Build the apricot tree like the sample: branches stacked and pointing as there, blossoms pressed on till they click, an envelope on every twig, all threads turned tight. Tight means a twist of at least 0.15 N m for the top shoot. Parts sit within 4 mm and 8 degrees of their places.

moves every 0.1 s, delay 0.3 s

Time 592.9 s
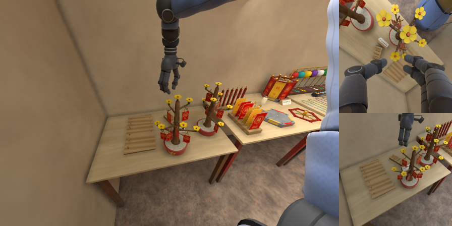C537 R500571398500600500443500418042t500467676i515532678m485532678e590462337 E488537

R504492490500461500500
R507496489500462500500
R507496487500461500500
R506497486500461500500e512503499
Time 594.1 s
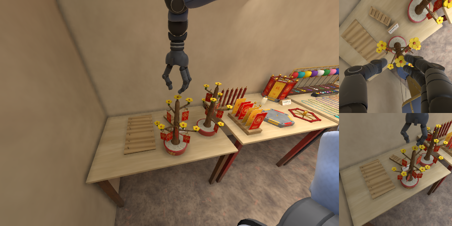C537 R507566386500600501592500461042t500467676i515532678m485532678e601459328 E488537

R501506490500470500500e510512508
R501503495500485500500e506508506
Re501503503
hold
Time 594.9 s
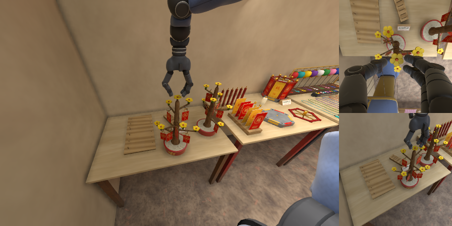C537 R508570381500600501599500516042t500467676i515532678m485532678e604461329 E488537

R500524499
R499523499
R499520498
R499512498
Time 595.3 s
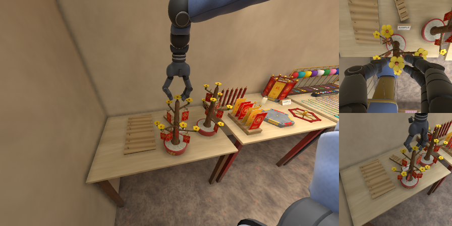C537 R508579381500600501599500515042t500467676i515532678m485532678e604465333 E488537

hold
hold
hold
R499499499t500504500i500495500m500495500
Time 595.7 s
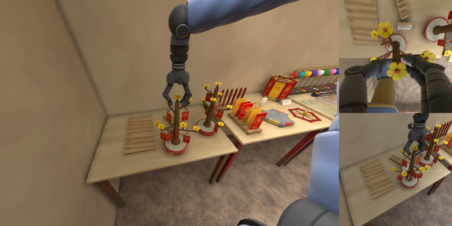C537 R508585381500600501599500515042t500467676i515532678m485532678e605468336 E488537

R499500500
Rt500504500i500495500m500495500
R500500499t500504500i500495500m500495500
R500499498t500504500i500495500m500495500
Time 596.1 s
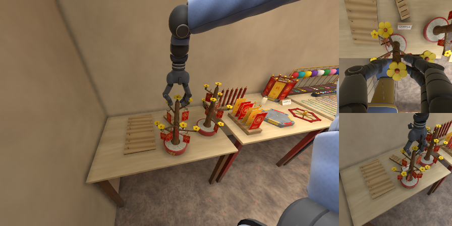C537 R508585381500600501599500515036t500470676i515528678m485528678e605468336 E488537

Rt500504500i500495500m500495500
Rt500504500i500495500m500495500
Rt500504500i500495500m500495500
Rt500504500i500495500m500495500
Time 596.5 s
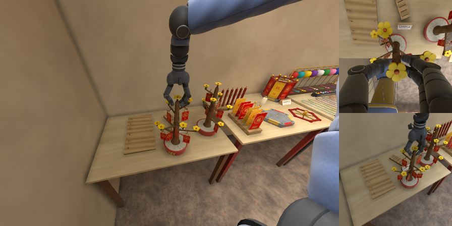C537 R509585381500600501599500515025t500475676i515523678m485523678e605468336 E488537

Rt500504500i500498500m500495500
Rt500501500i500500499m500495500
Rt500502499i500496499m500498499
Rt500506498i500493498m500496498
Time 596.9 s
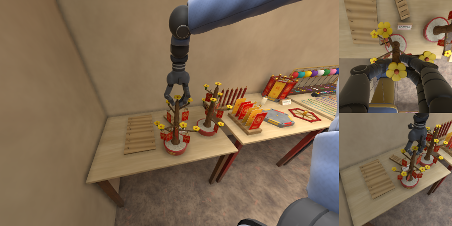C537 R509585381500600501599500515017t500479677i515519679m485517679e605468336 E488537

Rt500508497i500492497m500495497
R498499499500503500500i500493498
R498499499500520500500m500495498e500503502
R499498499500539500500t500506498
R499498499500549500500t500507498i500492498m500494498
R499499499500551500500t500508497i500492497m500493498e504510507
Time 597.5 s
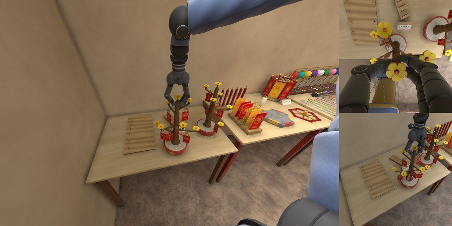C537 R508585381500600501600500504015t500480676i515518678m485517678e605468336 E488537

R499499499500551500500t500509497i500491497
R498499498500551500500i500492497e503509506
R499499499500551500500
R499499498500551500500e504509506
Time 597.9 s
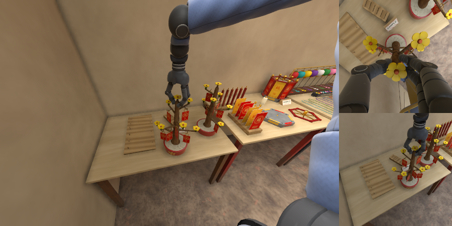C537 R508585382500600501577501436014t500480676i515517678m485516678e606472339 E488537

R499499498500550500500
R499499498500549500500
R499499498500548500500e504510506
R499499498500547500500
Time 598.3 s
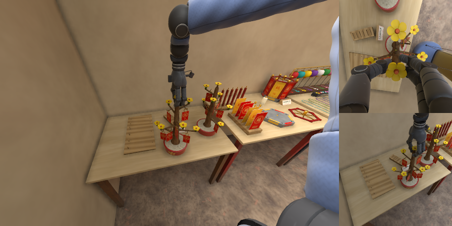C537 R509585382500600501514501401014t500480676i515517678m485515678e607475341 E488537

R498499498500532500500
R498499498500514500500
Re501500500
hold
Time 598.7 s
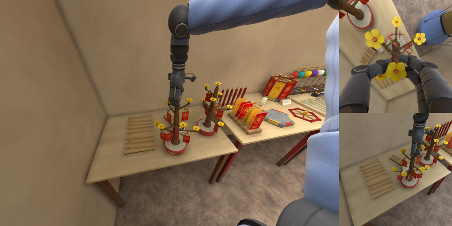C537 R509585382500600501453501412014t500480676i515517678m485515678e608478343 E488537

hold
R498498498t500508497i500494498m500496498e501498498
R499498499t500503499i500498499m500498499e500494495
Rt500499500i500501500m500501500e500496496
